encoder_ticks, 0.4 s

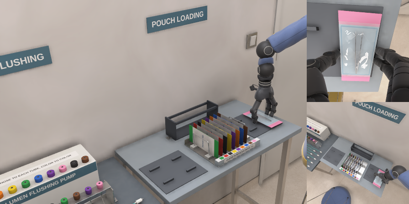R joints 92 76 -124 116 -62 -14 -124, 507 -539 26, -1 -2 -100, -32 -95 3, 87, tips 0 -56 176, 15 53 178, -15 53 178. Torso joints 862. Base. Camera 21 936 859, 57 -69 -44, -79 -61 -6
3092,2915,634,3372,1347,1884,633,87,0,-56,176,15,53,178,-15,53,178,862,0,0,2048

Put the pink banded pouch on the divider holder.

3097,2917,637,3377,1337,1885,637,70,0,-52,176,15,50,178,-15,50,178,862,0,0,2048
